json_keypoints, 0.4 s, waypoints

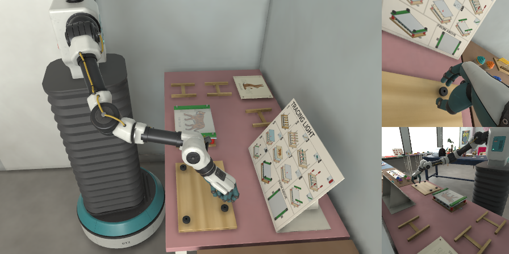R 414 -676 63, 0 1 -100, 85 -53 0, 36, tips 15 22 124, 24 72 125, 6 72 125, -9 40 66, -21 39 60. Base. Camera 143 -1299 906, 19 76 -62, 97 -24 1
{"arm": {"points": [414.2, -676.6, 182.5, 390.7, -661.1, 62.6, 437.9, -690.3, 62.4], "thumb": [14.9, 21.5, 124.4], "index": [23.7, 72.2, 125.4], "middle": [6.5, 71.9, 125.4], "ring": [-9.5, 40.3, 66.1], "little": [-21.2, 39.3, 59.5]}, "base": [0.0, 0.0, 0.000]}

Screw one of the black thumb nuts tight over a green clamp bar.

{"arm": {"points": [415.5, -700.0, 171.8, 394.2, -682.8, 51.7, 437.1, -718.2, 51.9], "thumb": [15.0, 21.4, 124.4], "index": [23.3, 72.3, 125.5], "middle": [6.5, 71.5, 124.9], "ring": [-9.5, 40.3, 66.2], "little": [-21.0, 38.7, 59.1]}, "base": [0.1, 0.0, 0.000]}
